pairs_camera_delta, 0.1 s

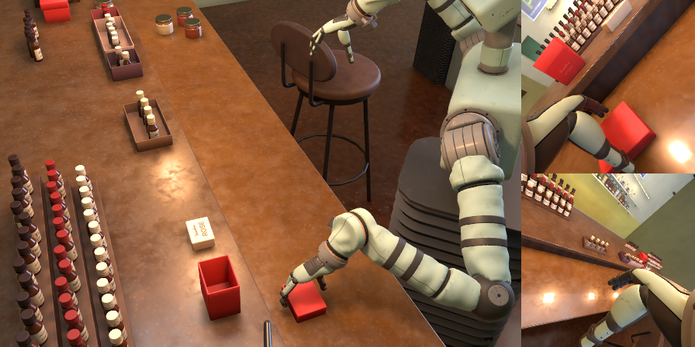R 176 -291 1303, 1 76 65, -92 -26 31, 81, tips 13 -10 103, 18 89 104, 3 90 105. L 95 263 1156, 0 76 64, 93 -24 28, 81, tips 12 8 104, 18 -87 105, 3 -88 105. Camera 986, 0 -76 -65

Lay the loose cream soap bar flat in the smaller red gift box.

R: position x=+0 y=+0 z=+0 rotation rx=+0.0 ry=+0.0 rz=+0.1 | L: position x=-3 y=-28 z=-21 rotation rx=+0.0 ry=+0.4 rz=+0.3 thumb thumb_x=+0 thumb_y=+0 thumb_z=+0 index index_x=+0 index_y=+0 index_z=+1 middle middle_x=+0 middle_y=+0 middle_z=+0
